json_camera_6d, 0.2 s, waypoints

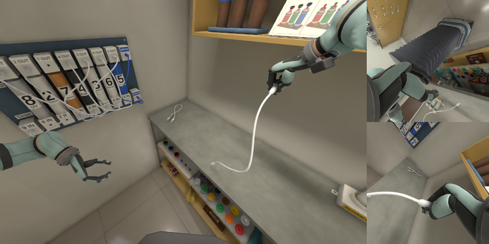R 285 -96 386, 16 71 69, -43 -58 69, 0, tips 9 36 102, 15 41 103, 5 37 53. L -294 181 474, 83 7 56, -18 -90 39, 25, tips 13 -20 104, 18 -59 105, 3 -58 105. Base. Head 4 38. Camera 1504, 0 -77 -64
{"right": {"position": [0.285, -0.096, 0.386], "rotation": [-0.889, 0.408, -0.209, -0.429, -0.577, 0.695], "gripper": 0.000, "thumb": [0.009, 0.036, 0.102], "index": [0.015, 0.041, 0.103], "middle": [0.005, 0.037, 0.053]}, "left": {"position": [-0.294, 0.181, 0.474], "rotation": [-0.531, 0.423, 0.735, -0.181, -0.903, 0.389], "gripper": 0.025, "thumb": [0.013, -0.020, 0.104], "index": [0.018, -0.059, 0.105], "middle": [0.003, -0.058, 0.105]}, "base": [0.000, 0.000, 0.000], "head": [0.069, 0.662]}

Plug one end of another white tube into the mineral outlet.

{"right": {"position": [0.286, -0.096, 0.386], "rotation": [-0.889, 0.407, -0.210, -0.429, -0.577, 0.695], "gripper": 0.000, "thumb": [0.017, 0.057, 0.092], "index": [0.019, 0.022, 0.092], "middle": [0.005, 0.037, 0.053]}, "left": {"position": [-0.242, 0.182, 0.487], "rotation": [-0.558, 0.434, 0.707, -0.192, -0.897, 0.399], "gripper": 0.025, "thumb": [0.012, -0.020, 0.104], "index": [0.017, -0.059, 0.105], "middle": [0.003, -0.058, 0.105]}, "base": [0.000, 0.000, 0.000], "head": [0.069, 0.662]}
